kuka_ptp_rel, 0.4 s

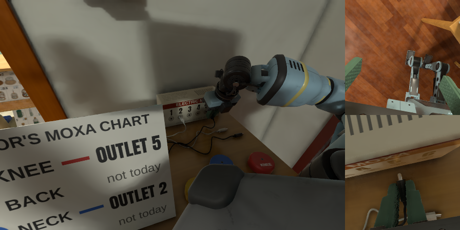R joints 131 111 -87 130 -104 85 -125, 359 -544 850, 31 -22 -92, -58 -81 0, 11. L joints 26 138 44 97 143 -105 38, 389 294 1154, 0 0 -100, 0 -100 0, 110. Torso joints 271. Base. Head -54 36. Camera 206 -71 1188, 47 -66 -58, -81 -58 0

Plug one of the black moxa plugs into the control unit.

R: PTP_REL {A1 0.89, A2 -2.17, A3 -1.12, A4 -3.39, A5 -0.35, A6 -0.27, A7 -1.21}
R: GRIP(0.1)
L: PTP_REL {A1 -0.08, A2 0.04, A3 0.00, A4 -0.04, A5 -0.01, A6 0.03, A7 -0.02}
